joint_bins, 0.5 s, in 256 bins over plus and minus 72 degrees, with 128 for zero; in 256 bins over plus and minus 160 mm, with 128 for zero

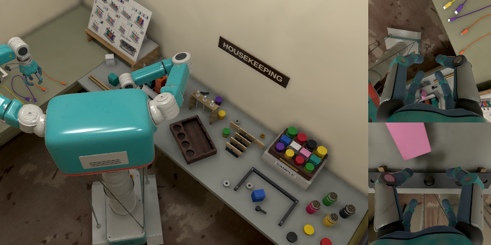R joints 74 42 -87 126 72 -79 -74, 303 -119 54, 0 0 -100, -100 8 0, 81, tips 0 -47 123, 47 0 123, 0 47 123, -47 0 123. L joints 103 88 -89 123 -69 84 106, 369 321 270, -1 -1 -100, 60 80 -1, 35, tips 0 24 123, 24 0 123, 0 -24 123, -24 0 123. Torso joints 433. Base. Camera -813 -173 1545, 55 -12 -83, -16 -99 4

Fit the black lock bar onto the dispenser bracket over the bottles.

125 127 125 126 122 130 128 164 128 128 128 128 128 128 128 128 128 128 128 128 128 128 128 128 128 128 128 70 128 128 128 128 128 128 128 128 128 128 128 128 128 128 128 128
